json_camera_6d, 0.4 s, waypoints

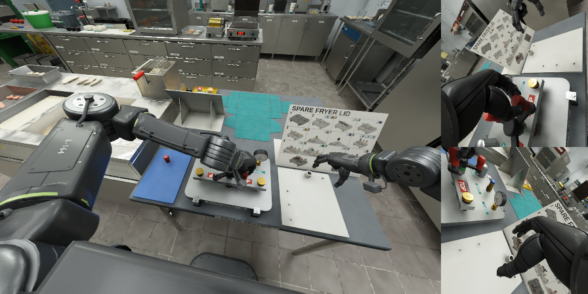R 355 92 494, 0 65 76, -42 -69 59, 70, tips 13 -2 105, 20 80 106, 5 81 105, -8 33 56, -18 33 50. L 82 92 500, 2 65 76, -79 47 -39, 18, tips 12 -24 104, 20 -54 106, 5 -55 105, -9 -36 47, -18 -36 43. Base. Camera 1435, 0 -65 -76
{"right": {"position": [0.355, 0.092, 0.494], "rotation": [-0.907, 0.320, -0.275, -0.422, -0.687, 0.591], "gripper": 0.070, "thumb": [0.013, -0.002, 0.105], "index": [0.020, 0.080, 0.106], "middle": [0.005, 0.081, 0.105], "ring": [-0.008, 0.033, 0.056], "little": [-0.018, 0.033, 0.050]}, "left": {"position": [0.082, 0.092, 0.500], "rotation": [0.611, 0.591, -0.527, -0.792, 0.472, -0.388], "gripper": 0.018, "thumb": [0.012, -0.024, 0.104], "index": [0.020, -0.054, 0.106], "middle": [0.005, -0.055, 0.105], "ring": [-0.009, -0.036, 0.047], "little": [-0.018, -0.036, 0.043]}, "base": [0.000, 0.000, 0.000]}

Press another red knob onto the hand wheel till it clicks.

{"right": {"position": [0.355, 0.092, 0.494], "rotation": [-0.907, 0.321, -0.274, -0.422, -0.687, 0.592], "gripper": 0.070, "thumb": [0.013, -0.001, 0.105], "index": [0.020, 0.080, 0.106], "middle": [0.005, 0.081, 0.105], "ring": [-0.009, 0.033, 0.056], "little": [-0.018, 0.033, 0.050]}, "left": {"position": [0.083, 0.098, 0.508], "rotation": [0.611, 0.591, -0.527, -0.791, 0.472, -0.388], "gripper": 0.003, "thumb": [0.015, -0.051, 0.092], "index": [0.017, -0.038, 0.100], "middle": [0.004, -0.040, 0.099], "ring": [-0.009, -0.035, 0.047], "little": [-0.018, -0.036, 0.042]}, "base": [0.000, 0.000, 0.000]}
